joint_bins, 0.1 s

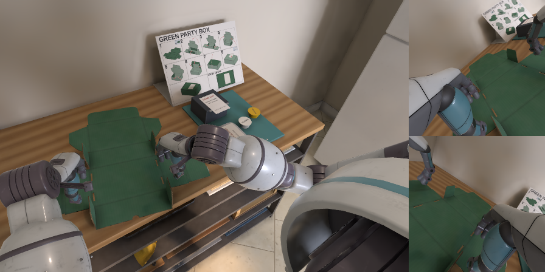R joints 34 6 -53 116 -10 -98 51, 541 148 954, 10 4 -99, 99 2 10, 56, tips 21 20 153, 30 96 155, 6 96 154. L joints 14 42 7 111 56 -72 -11, 601 413 965, 7 -7 -99, -92 38 -9, 56, tips 20 -20 153, 30 -96 154, 6 -96 154. Torso joints 556. Base. Camera 64 425 1650, 54 -46 -71, -57 -82 9

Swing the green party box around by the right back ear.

133 133 131 125 147 139 111 119 128 128 128 128 128 128 128 128 128 128 128 129 128 128 128 128 120 128 128 128 128 128 128 128 128 128 128 128 128 128
